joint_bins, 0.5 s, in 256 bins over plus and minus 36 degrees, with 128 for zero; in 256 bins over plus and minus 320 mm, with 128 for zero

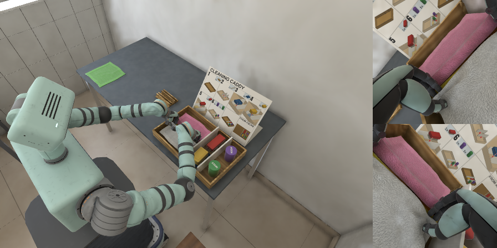R joints 53 20 -46 74 50 -89 79, 575 -63 847, -10 1 -99, 99 -2 -10, 15, tips 13 25 104, 18 53 105, 3 54 105. L joints 48 22 -38 77 49 -88 68, 580 111 847, -10 0 -99, -99 2 10, 15, tips 13 -25 105, 18 -53 105, 3 -53 105. Torso joints 288. Base. Camera 72 -524 1858, 44 45 -78, 72 -70 0

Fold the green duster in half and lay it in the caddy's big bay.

133 136 131 151 139 104 142 172 128 120 128 128 136 128 128 136 128 129 133 135 151 136 103 140 172 128 136 128 128 120 128 128 120 128 128 128 128 128
